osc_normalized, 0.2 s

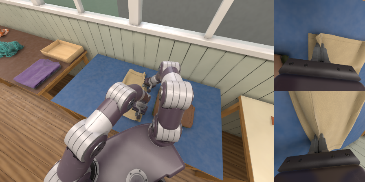R 493 -329 831, 47 28 -84, 43 76 49, 6. L 270 -158 832, -2 21 -98, 74 66 12, 4. Base. Head -25 56. Camera 7 -33 1587, 51 -23 -83, -42 -91 0

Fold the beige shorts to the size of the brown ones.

[-0.019, -0.018, -0.001, 0.047, -0.060, 0.000, 0.91, -0.027, -0.022, 0.001, 0.011, -0.003, 0.003, 0.98, 0.000, 0.000, 0.000, 0.000, 0.000]
